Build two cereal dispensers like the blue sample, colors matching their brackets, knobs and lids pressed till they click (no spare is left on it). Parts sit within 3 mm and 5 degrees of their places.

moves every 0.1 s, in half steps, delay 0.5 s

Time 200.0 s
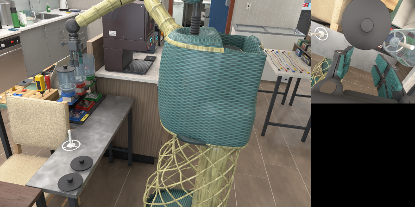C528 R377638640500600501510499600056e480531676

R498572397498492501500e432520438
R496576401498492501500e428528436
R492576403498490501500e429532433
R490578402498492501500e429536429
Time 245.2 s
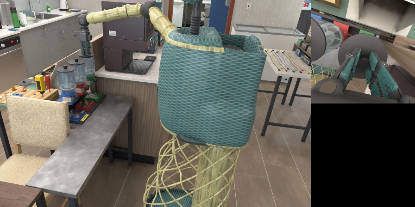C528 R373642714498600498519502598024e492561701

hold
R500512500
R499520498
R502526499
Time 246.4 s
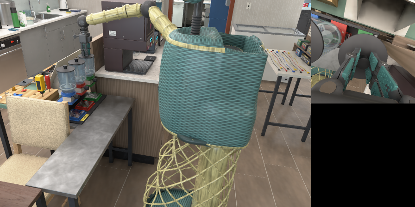C528 R373644714498600502519498598024e490561700

R503502501
R502500499
R500500500502500499514
R503500501
hold
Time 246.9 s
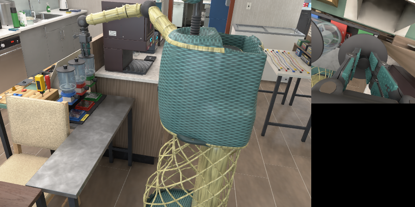C528 R373644714498600502519499598024e491560701

R501502497
R498502496
hold
hold
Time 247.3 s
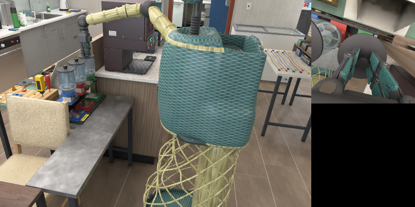C528 R373644714499600502519498598036e491560701

hold
R501486497
R501472497e504496500
R499460498e504494500
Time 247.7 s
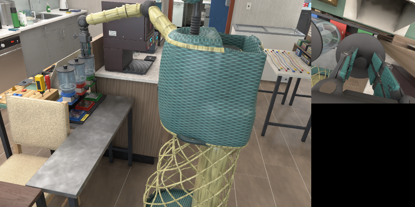C528 R373644714499600502519498598038e491560700

R501462497
R501474497
R501492497
hold
hold
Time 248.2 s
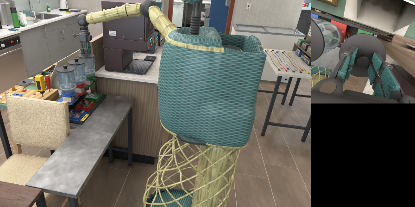C528 R373642714499600502519498598038e491559700

R503478496500500500507
R508456494500500500521
R520452487
R539462480500500500526
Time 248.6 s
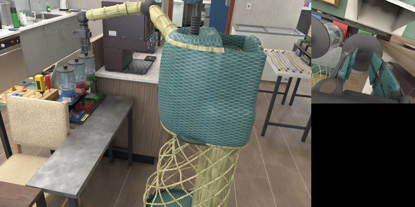C528 R373636714499600502519498598038e492558700

R560476469e566496527
R581486460500500500536e584506535
R597492452e594512537
R604492448499500498521e598522537
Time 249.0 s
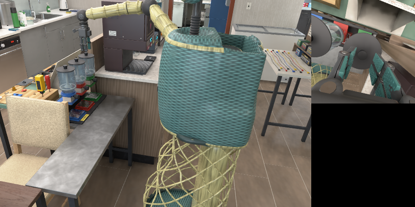C528 R374632714499600502519498598054e493556700

R603494446e595536536
R598494449e586542532
R580496458e567544526
R560496469e548552523
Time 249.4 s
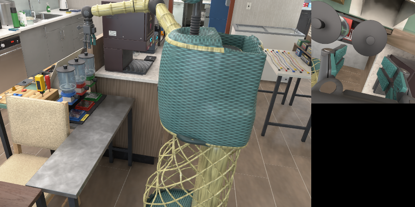C528 R386627708498600503519498598091e507555705

R533498481e523536513
R512500494
hold
hold
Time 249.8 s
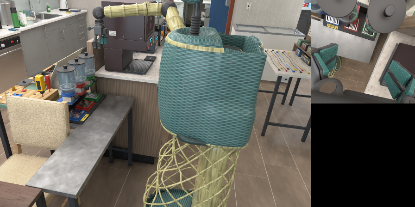C528 R408625697498600503519498598112e528562713

hold
hold
hold
hold
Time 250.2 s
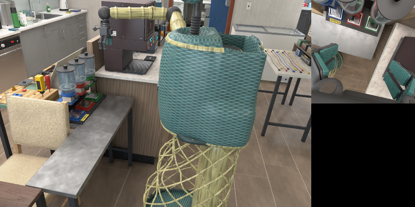C528 R416625693498600502519498598112e535569716

hold
hold
hold
hold
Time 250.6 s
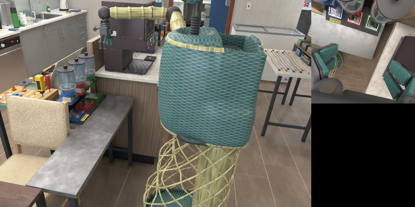C528 R416625694499600502519498598112e534569716

hold
hold
hold
hold
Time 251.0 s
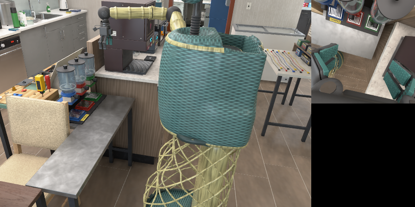C528 R416625694499600502519498598112e534569716

hold
hold
hold
hold
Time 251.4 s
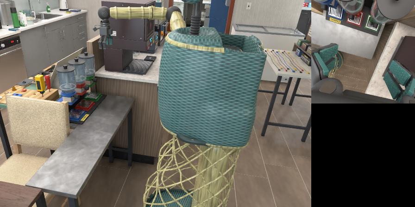C528 R416625694499600502519498598112e534569716

done
